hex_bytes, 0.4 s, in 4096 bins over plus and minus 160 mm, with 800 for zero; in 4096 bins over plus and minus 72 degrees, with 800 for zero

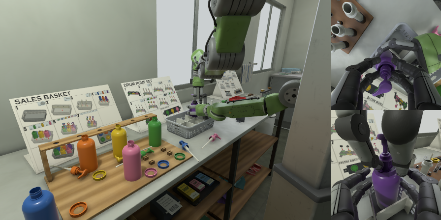R 180 339 1059, -32 24 92, 95 0 32, 68, tips 18 -42 147, 18 42 147, -18 42 147, -18 -42 147. L 195 287 1060, 1 100 0, -12 0 -99, 22, tips 18 19 147, 18 -19 147, -18 -20 147, -18 19 147. Base. Camera 1276, 0 31 95, 100 0 0

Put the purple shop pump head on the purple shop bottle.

80080080080080080098C80088F80080077B80080077A8008008868007FD7FF806800800800D31800800800800800800800800800800800800800800800
